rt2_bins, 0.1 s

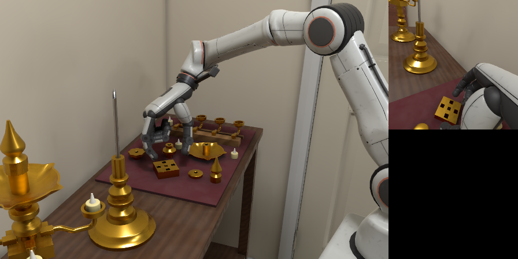R 636 63 806, -31 21 -93, 56 83 1, 42, tips 21 23 173, 21 111 174, 9 62 105, -14 57 93, -30 56 84. Base. Camera -2 868 1345, 52 -75 -42, -82 -58 2

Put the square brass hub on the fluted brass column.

0 129 131 124 128 128 126 176 128 128 128 128 128 128 128 128 128 128 128 128 128 128 128 128 128 128
